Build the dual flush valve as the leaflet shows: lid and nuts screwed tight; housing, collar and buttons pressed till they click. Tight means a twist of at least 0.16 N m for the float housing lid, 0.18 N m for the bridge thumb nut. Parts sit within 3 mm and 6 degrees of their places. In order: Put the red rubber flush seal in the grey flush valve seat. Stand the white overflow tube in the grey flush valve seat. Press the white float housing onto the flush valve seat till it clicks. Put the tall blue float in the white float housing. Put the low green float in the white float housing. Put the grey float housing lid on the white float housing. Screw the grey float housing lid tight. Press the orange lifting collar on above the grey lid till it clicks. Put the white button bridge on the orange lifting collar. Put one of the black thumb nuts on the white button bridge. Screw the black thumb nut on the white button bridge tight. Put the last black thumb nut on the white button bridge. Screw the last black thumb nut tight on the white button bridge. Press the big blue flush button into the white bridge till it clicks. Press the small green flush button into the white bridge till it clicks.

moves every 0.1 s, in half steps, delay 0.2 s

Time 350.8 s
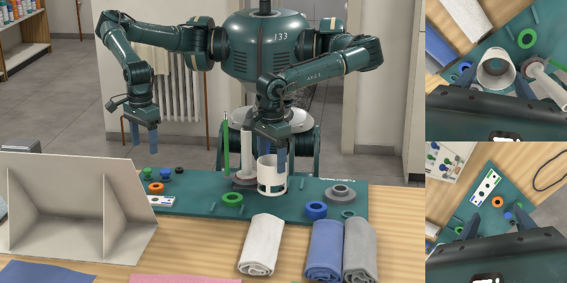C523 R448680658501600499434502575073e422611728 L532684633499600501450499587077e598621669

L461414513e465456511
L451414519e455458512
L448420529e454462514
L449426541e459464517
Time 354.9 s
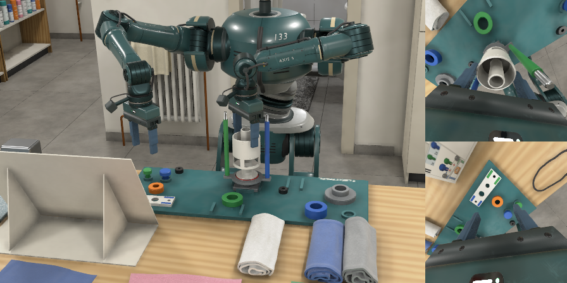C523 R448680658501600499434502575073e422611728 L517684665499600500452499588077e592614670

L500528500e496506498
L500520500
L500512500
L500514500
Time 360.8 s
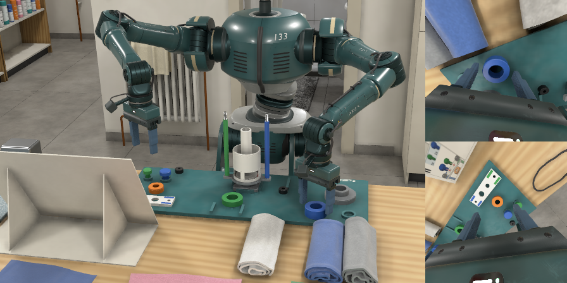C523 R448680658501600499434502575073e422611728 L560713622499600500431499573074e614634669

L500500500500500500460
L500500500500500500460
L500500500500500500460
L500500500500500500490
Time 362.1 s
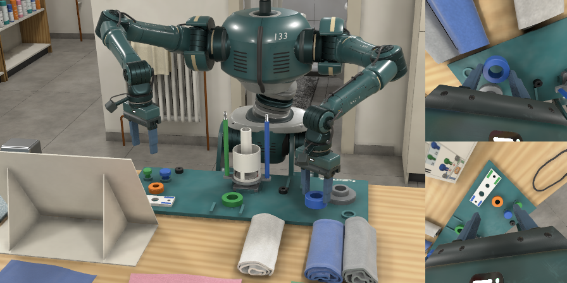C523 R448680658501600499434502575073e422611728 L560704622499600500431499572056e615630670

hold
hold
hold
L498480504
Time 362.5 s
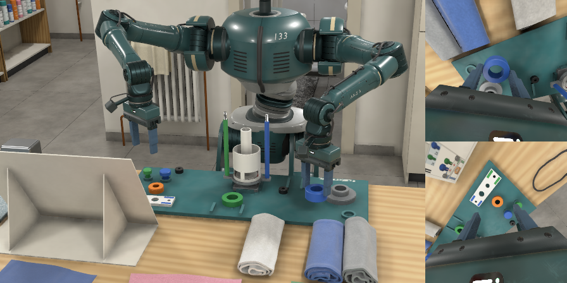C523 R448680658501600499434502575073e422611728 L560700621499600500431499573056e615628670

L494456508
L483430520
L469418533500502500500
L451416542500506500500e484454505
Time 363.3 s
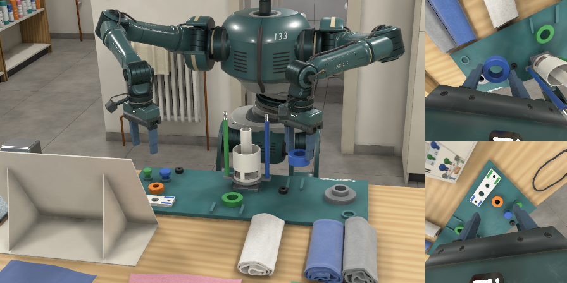C523 R448680659501600499434502575073e422611728 L545675633499600501436499577056e610615672

L411458548499522502500
L415468559500522500500
L421478569500520500500e447478506
L439488581500514500500
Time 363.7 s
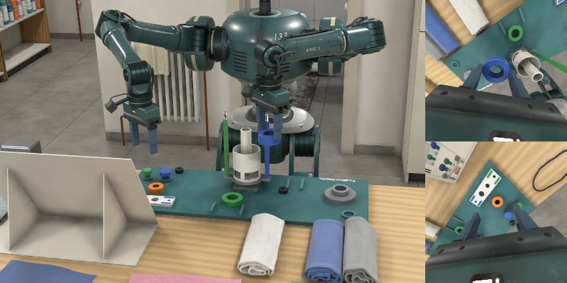C523 R448680658501600499434502575073e422611728 L529667642499600500448499585056e600611671

L459494587502510501500
L479498579
L492500562
L498500533500500500500
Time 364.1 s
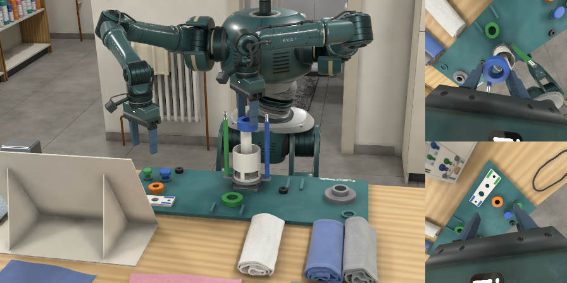C523 R448680659501600499434502575073e422611728 L517664659500600501456499590056e592607673

L501500512
hold
hold
L499508497
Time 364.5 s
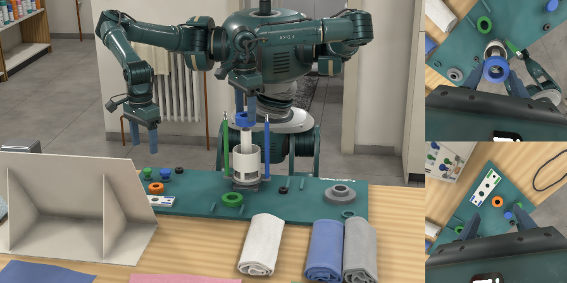C523 R448680658501600499434502575073e422611728 L517664666500600501456499590056e593606673

L499516497
L499518497
L500514500
L500512500e497498501
L500512500
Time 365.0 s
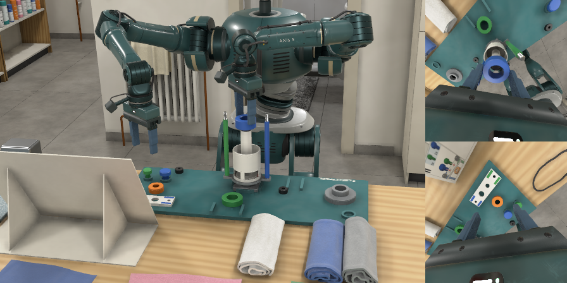C523 R448680658501600499434502575073e422611728 L517667665500600501456499590056e592607673

L500510500
L500510500
L500514500
L500520500
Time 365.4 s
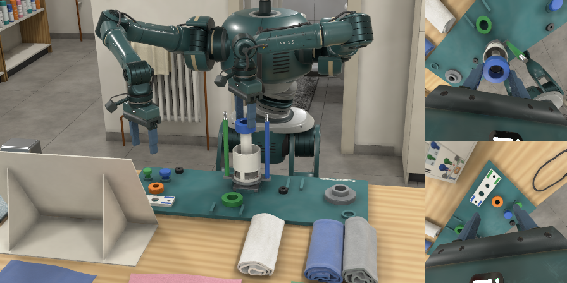C523 R448680659501600499434502575073e422611728 L517669666500600501456499590056e592608673

L500528500
L500534500
L500536500
L500538500
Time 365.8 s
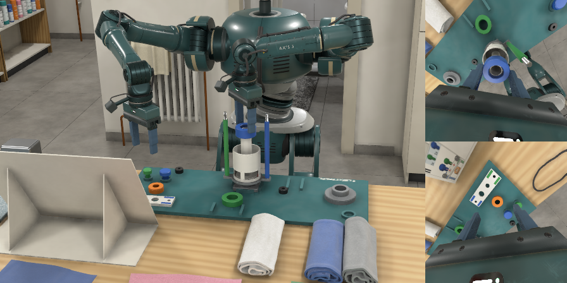C523 R448680658501600499434502575073e422611728 L517674666500600501456499590056e592611671

L500538500
L500536500
L500530500e495508497
L500524500
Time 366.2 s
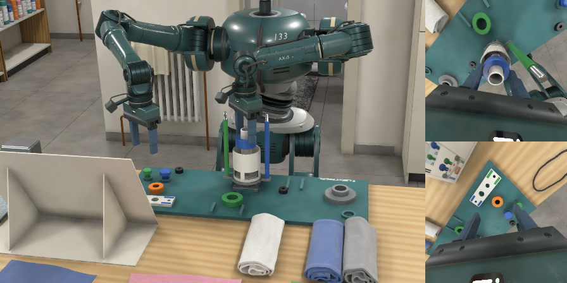C523 R448680658501600499434502575073e422611728 L517683666500600501456499590056e592615670

L500516500
L500512500
hold
hold
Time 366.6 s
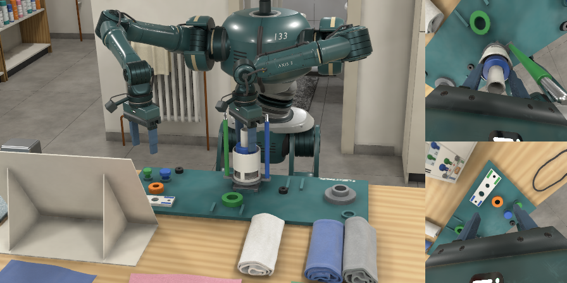C523 R448680658501600499434502575073e422611728 L517687666500600501456499590056e591616670

hold
L500500500500500500514
L500500500500500500509
hold
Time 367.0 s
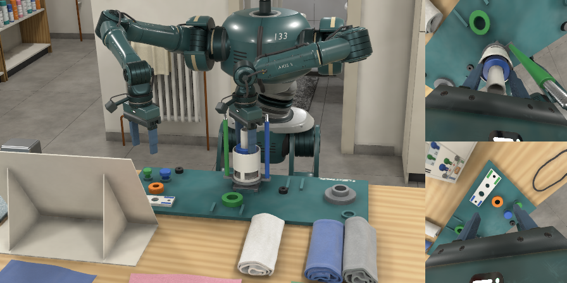C523 R448680659501600499434502575073e422611728 L517688666500600501456499590056e591616670

hold
hold
hold
L500488500
L500472500
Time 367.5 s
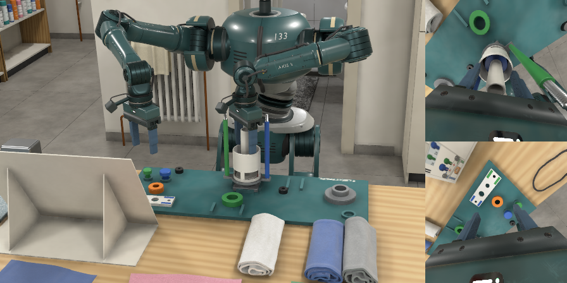C523 R448680658501600499434502575073e422611728 L517688666500600501456499590065e591616670

L500456500
R502502501500500500494 L501452498
R507518499500502500500 L508462497
R519534499499506502500e499522488 L519476499
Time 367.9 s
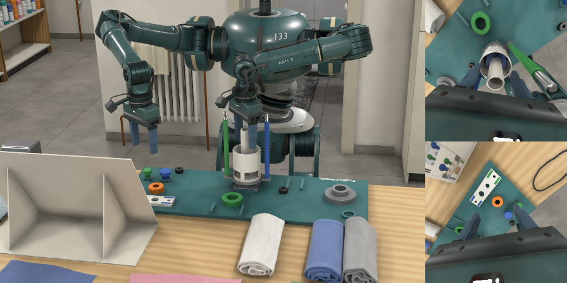C523 R448680658501600499434502575073e422611728 L517682666500600501456499590065e592614670

R540546496501512503500e509524475 L530490498
R561548492500518500500 L541498495
R577546482500522500500 L547502493e543496505
R583540476500526500500 L553504494e551498506
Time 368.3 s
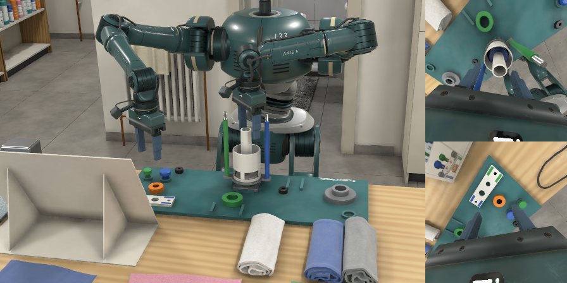C523 R454688658500600499439501579067e424615723 L522676665500600501456499590065e598611671

R584536470500526500500 L568504491e565502509
R584532465498526499500 L584506486e580506515
R585530463498526499500 L596506481e588508522
R583526462500526500500 L599506480e590512527
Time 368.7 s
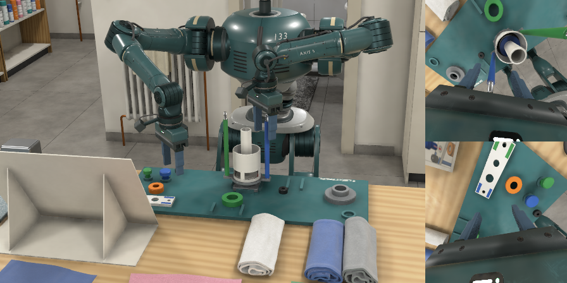C523 R472696652500600499454501589067e435618711 L535677663499600501456499590065e612612673

R584524465500526500500 L599506475e588516531
R585522468498526499500 L601508472e582520534
R584520474498526499500 L600508469e575522537
R578518480500524500500 L595508466e566522537
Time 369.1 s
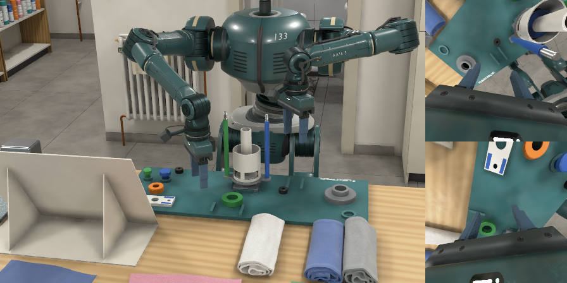C523 R490702645500600499473501596067e450621700 L556678658499600501456499590065e631615680

R565512489500518500500 L586508466e555520533
R548508496498514499500 L574510467e541514529
R526504498498508499500 L555512473e528516519
L537512481e517514511
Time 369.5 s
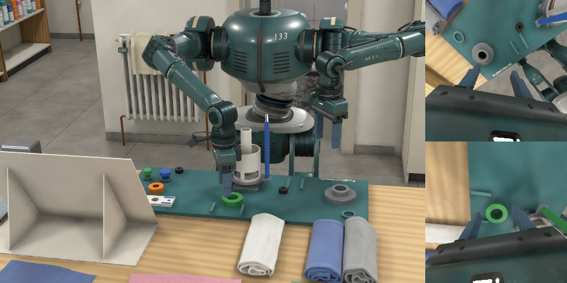C523 R506705641500600500489500599067e462624696 L575680650499600501456499590065e643619687

L519510490e510504507
Le502502501
hold
hold
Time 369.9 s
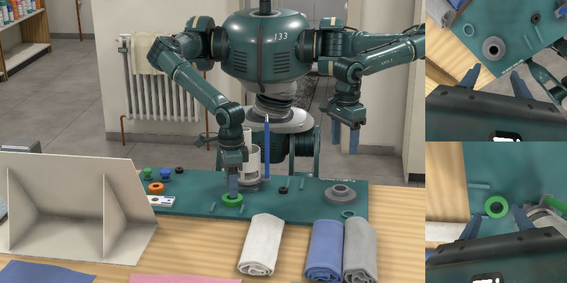C523 R508706641501600499491501600067e463625695 L582683647499600501456499590065e645621689

R500512500
R501524503
R501528503
R500526500
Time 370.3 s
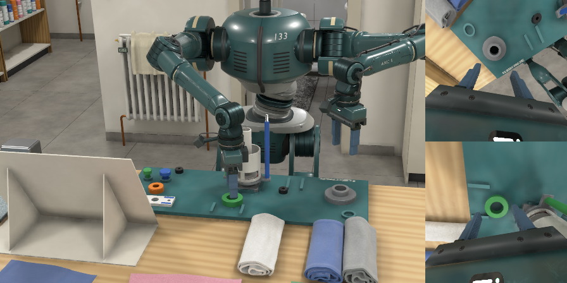C523 R508707641501600499491501600067e463626695 L582683647500600501456499590065e645621688

R498518499
R498510499
R500504500
hold
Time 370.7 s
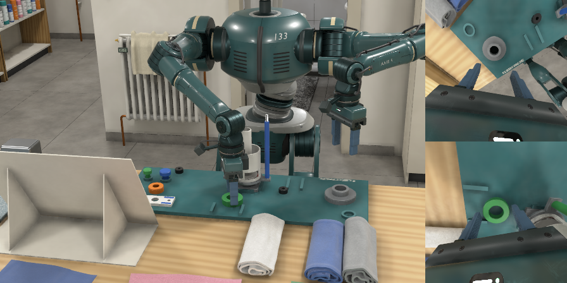C523 R508712641501600499491501600067e463628695 L582683647500600501456499590065e645621688

R500500500500500500460
R500500500500500500460
R500500500500500500460
R500500500500500500460
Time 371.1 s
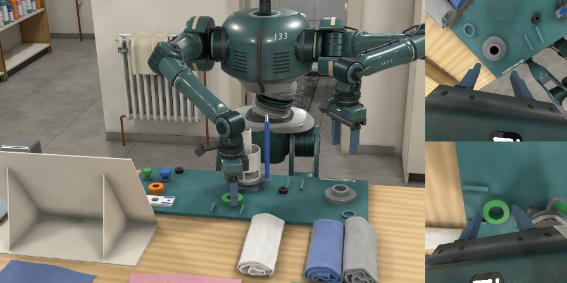C523 R508712641501600499491501600066e463628695 L582683647500600501456499590065e645621688

R500498500500500500490
R500488500500500500490
R500476500500500500490
R500460500
